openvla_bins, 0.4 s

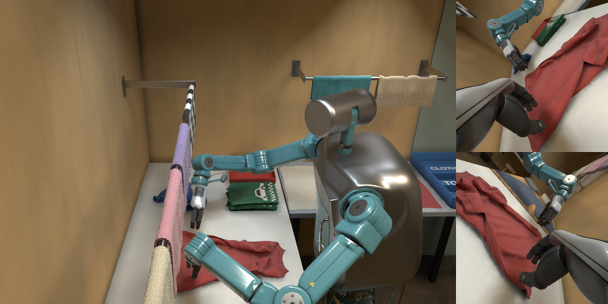R -114 260 1515, -14 92 37, -8 36 -93, 30, tips 15 24 124, 21 69 125, 4 69 125. L -110 373 1299, -16 85 50, 17 53 -83, 31, tips 15 -24 124, 21 -69 125, 4 -70 126. Base. Camera 986, 0 -89 -45

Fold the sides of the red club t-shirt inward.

102 130 128 138 93 117 78 128 128 128 128 128 128 128 128 128 101 128 129 117 165 154 80 128 128 128 128 128 128 128 129 128 128 128 128
